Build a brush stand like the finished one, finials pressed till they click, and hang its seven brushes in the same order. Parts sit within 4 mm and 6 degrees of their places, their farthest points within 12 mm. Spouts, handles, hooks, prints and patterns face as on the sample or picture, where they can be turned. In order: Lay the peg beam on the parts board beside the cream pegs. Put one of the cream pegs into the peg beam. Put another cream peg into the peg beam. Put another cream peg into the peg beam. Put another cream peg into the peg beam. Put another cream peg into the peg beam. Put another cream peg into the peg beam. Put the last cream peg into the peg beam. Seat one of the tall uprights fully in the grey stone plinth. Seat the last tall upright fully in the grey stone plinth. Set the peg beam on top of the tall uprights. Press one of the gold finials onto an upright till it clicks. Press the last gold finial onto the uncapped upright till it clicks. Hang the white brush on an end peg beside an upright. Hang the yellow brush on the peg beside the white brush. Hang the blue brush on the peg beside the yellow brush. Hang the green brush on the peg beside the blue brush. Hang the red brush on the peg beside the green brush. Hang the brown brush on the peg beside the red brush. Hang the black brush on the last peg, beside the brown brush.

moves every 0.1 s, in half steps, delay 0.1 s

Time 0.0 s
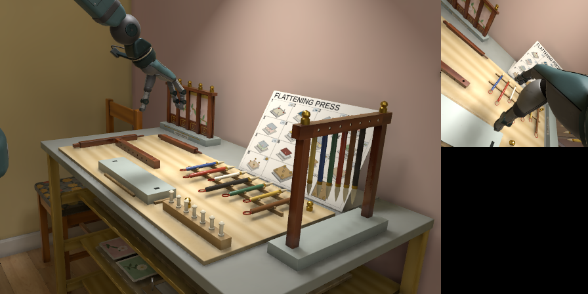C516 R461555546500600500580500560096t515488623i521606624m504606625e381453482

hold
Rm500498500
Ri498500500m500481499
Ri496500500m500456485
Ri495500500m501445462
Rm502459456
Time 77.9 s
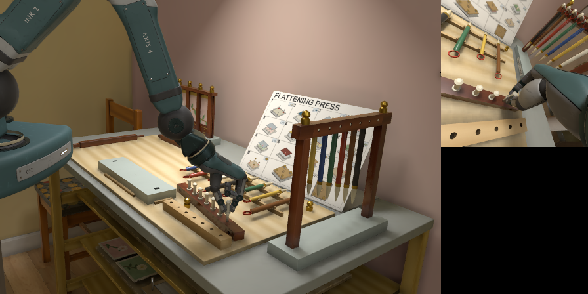C516 R509598473505600501599495511000t515537624i517556626m507545562e441468461

hold
R500506500
R498504500
hold
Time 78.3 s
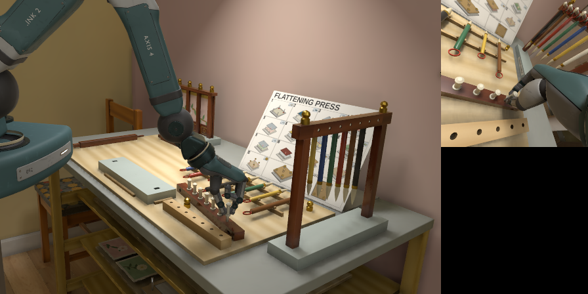C516 R509599473505600501599495511000t515537624i516556626m507545562e442468461

hold
R498512500500500500500
R496520500502502498500
R496524500
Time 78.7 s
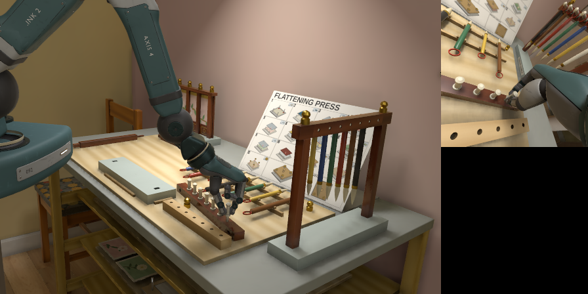C516 R509600473506600501599494511000t515537624i516556626m507545562e442469461

R496526498500502498500
R496526498500500498500
R496524500500500498500
R496520500
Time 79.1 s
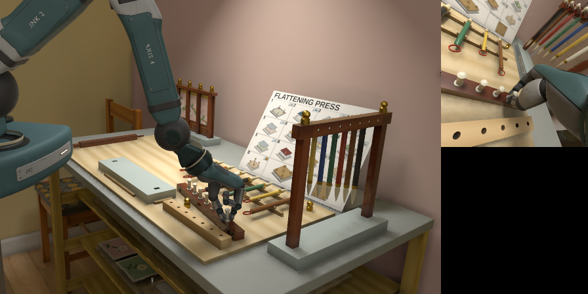C516 R509603473508600502599492510000t515537624i516556626m507545562e445471461

hold
R498520500
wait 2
R500510500t501503499i501495498
R500500500t501500500i500499500
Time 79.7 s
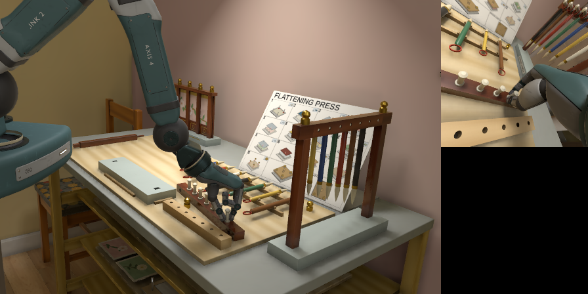C516 R508603473509600502599491510000t514538623i516557626m507545562e445471461

R500498500t500498500i500502500
Rt500496500i499504500
Rt500492500i499508499m500500502
Rm500497504
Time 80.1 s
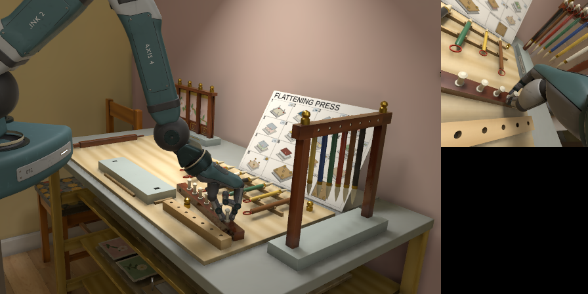C516 R508603473508600502599492510001t514536624i516559626m507545562e445471461

R500498500t501496501i500504500m500499505
Ri500501500m499499507
Ri500499500m499500506
Rm500501504
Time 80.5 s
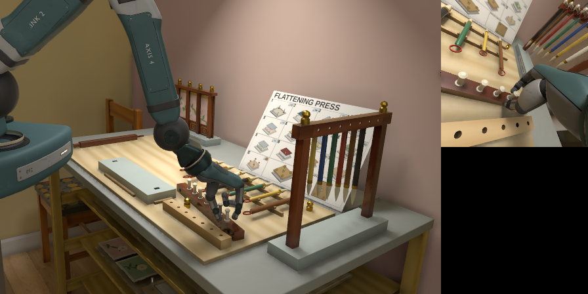C516 R508603473508600502599492510010t515530624i515566626m507544568e444471461

R500490500m500500502
R500474500m500500502
R491454513498496500500
R476434534496486498500m500500502
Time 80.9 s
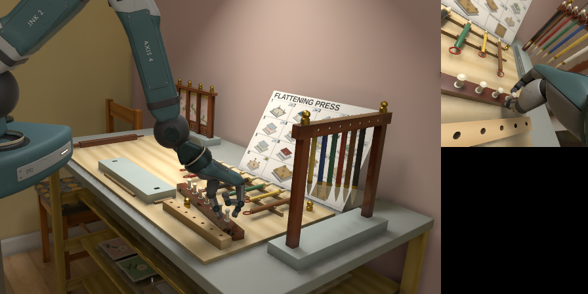C516 R509601473508600502599492510009t515530625i515565625m506543572e443469461

R459436562492476495500t500493500i500506500
R445452589490464495500
R437474608488458495500
R434486614489454493500
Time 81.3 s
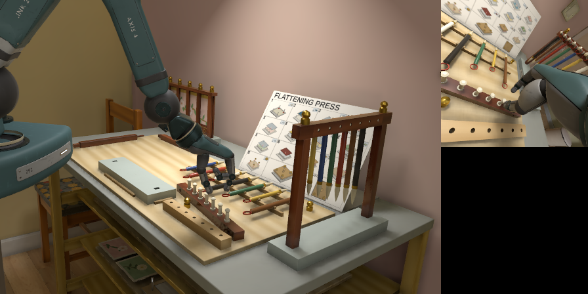C516 R501589484511599499596490527016t515525625i515569625m506543574e430461464

R434492616491452491500
R434496618491452491500
R431498620491452491500
R432500618493452491500
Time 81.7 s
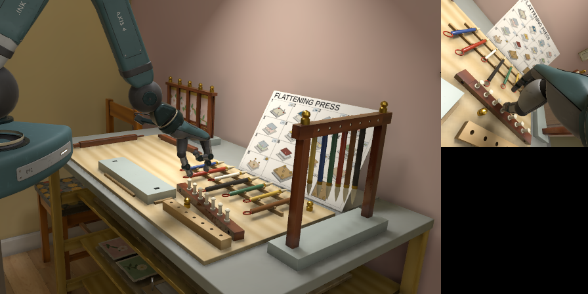C516 R488586506518598496581488557019t515523625i515571625m506543574e423458472

R429500619493452489500
R429502619493452489500
R429502619493454489500
R430502617495454487500
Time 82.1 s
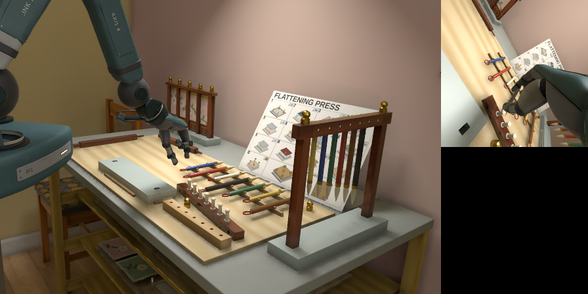C516 R475586529527596497557487581019t515523625i515571625m506543574e419459480

R432504612495458487500
R437504602497462490500
R447502585497470492500
R459502566499478494500
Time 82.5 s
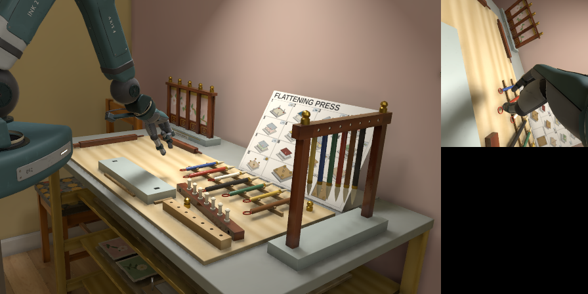C516 R463586551535594502529487595019t515523625i515571625m506543574e415461489

R471502545501484494500
R481502526500490496500
R488500515
hold
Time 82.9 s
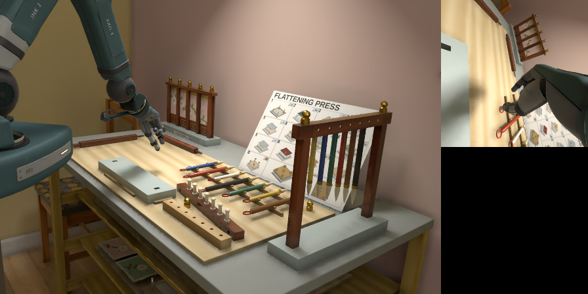C516 R457587561539592506516487598019t515523625i515571625m506543574e413463494

R498500504
hold
hold
hold
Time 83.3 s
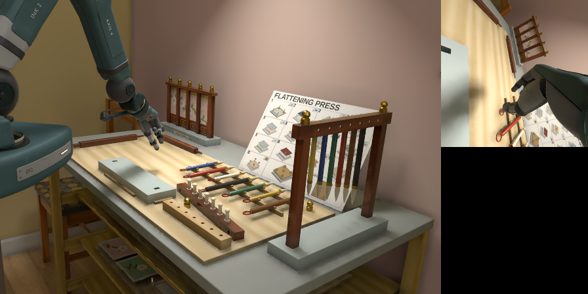C516 R457587562538592506516487598019t515523625i515571625m506543574e413463494

B501500500
hold
B502500500
hold
hold
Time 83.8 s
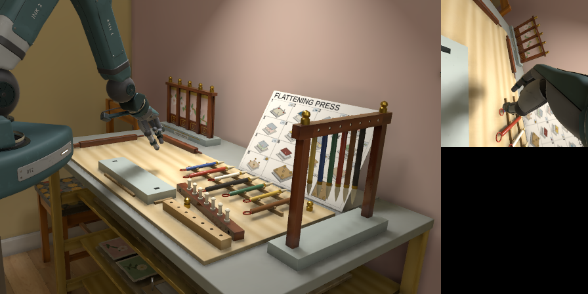C516 R457587562538592506516487598019t515523625i515571625m506543574e413463494

hold
hold
R493500513500496498500t500506500i500495500
R483502528498490496500
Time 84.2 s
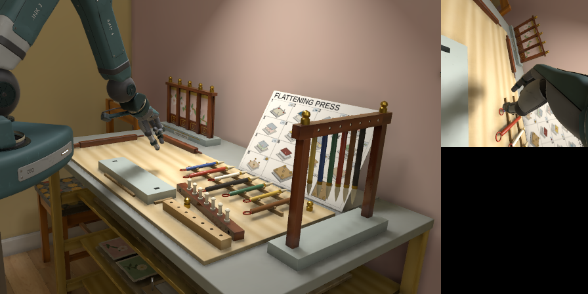C516 R457587562538592506516487598019t515523625i515571625m506543574e413463494

R468504553499482494500i500495500
R456506574497474490500t500501500i500499500
R446508593497470488500t500498500i500502500
R439508602499468486500t500496500i500504500
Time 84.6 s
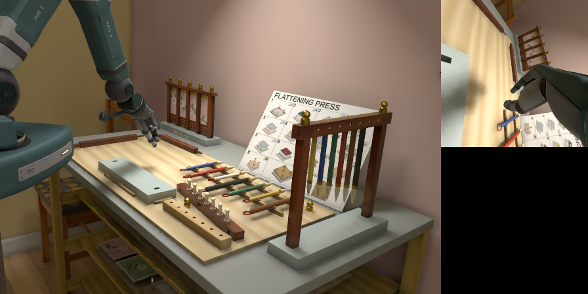C516 R452587572542590510503488599011t515528625i515566626m506543574e412465499

R435508608499466486500t500495500i500504500
R435508608500468484500
R435508608500470484500
R434508610502470484500
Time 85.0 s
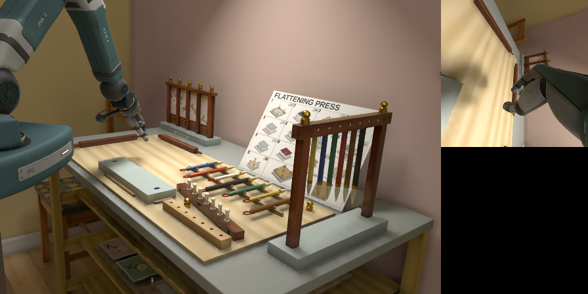C516 R440589594548586519479490597018t515524625i515570626m506544574e408472509

R433508610502472484500
R433510610502472484500
R433510608502474484500
R434510610504474484500
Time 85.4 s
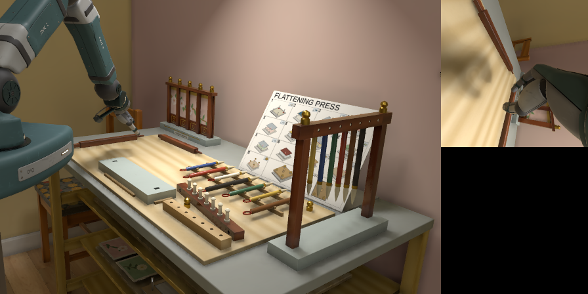C516 R427590617552580529459494591019t515523625i515570626m506544574e403481520

R435510608504476484500
R437514604504478484500
R444518593503480486500
R452524576503484488500
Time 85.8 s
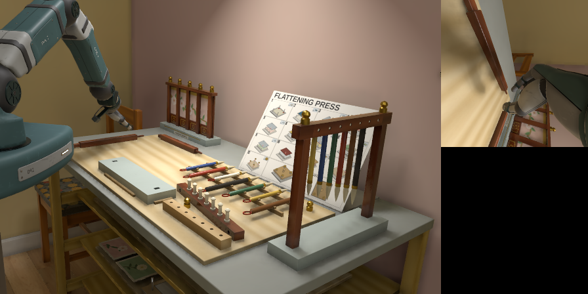C516 R415593639555574540443498582019t515523625i515570626m506544574e397495530

R467528549503490492500
R481530526502494496500
R493524509
R498516504
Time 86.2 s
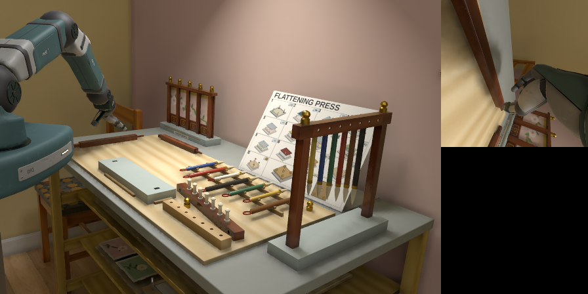C516 R408598651555570545436501577019t515523625i515570626m506544574e394507535

R498508500
hold
R500500498
R500500500
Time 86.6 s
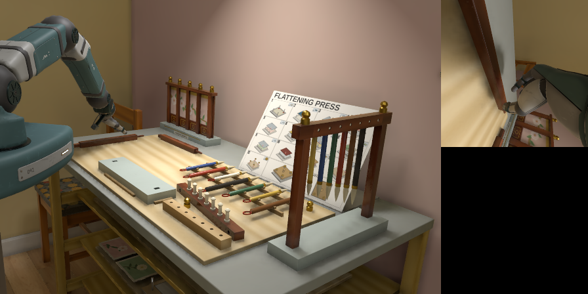C516 R408601651555570546436500577019t515523625i515570626m506544574e394509536

hold
hold
R500508500
R498520500502500500500
R498532500
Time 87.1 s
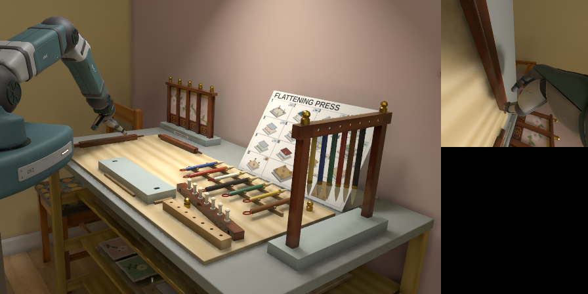C516 R408602651555570546436500577019t515523625i515570626m506544574e394510536

R500536498t500507500i499494500
R500526498
R500514500t500507500i500494500
Rt500505500i501493500
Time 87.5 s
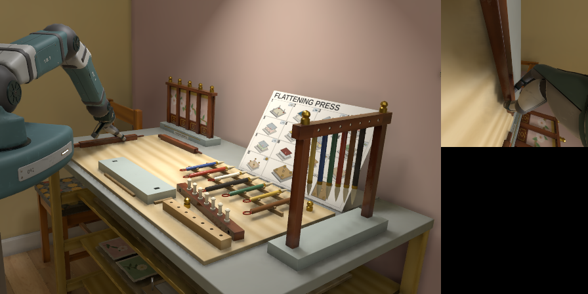C516 R407608651555569546436500577011t515529625i515566626m506543574e394514537

Rt500505500i501493500
Rt501505498i501494498
Rt502516494i503485494m500500498
Rt503525490i504476490m500500497
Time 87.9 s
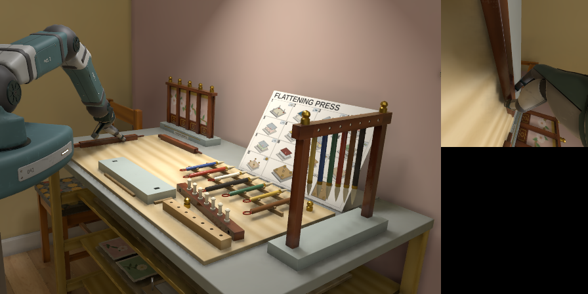C516 R407608651555569546436500577008t515530625i515562626m506544574e394515537

Rt503527489i504475489m500500497
Ri505475489m500500497
Rm500500497
R500498498m500500497
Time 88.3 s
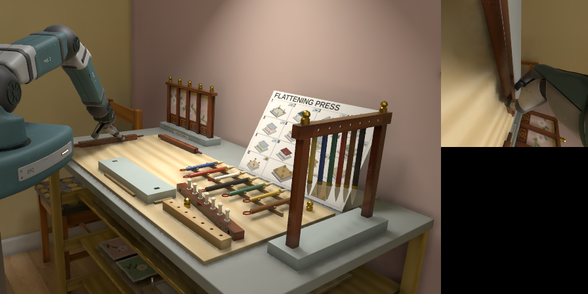C516 R407608651555569546436500577006t515532624i515562625m507544570e394515537

R500482500t503526490i505474489m500500497
R502462496
R514438485504500496500m500500497
R529422471509500491500
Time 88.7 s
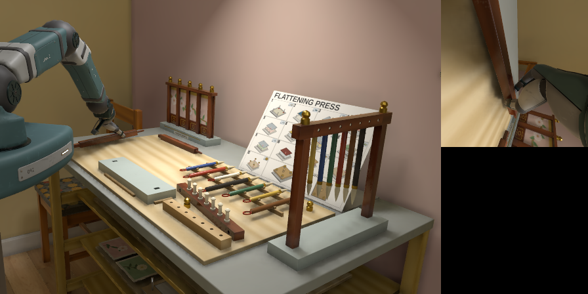C516 R408603651556569546436500577006t515532624i515562625m507544567e394512537

R551420451516500486500m500500497
R569430435520500480500
R580440424523502474500
R585446420523504472500m500501499
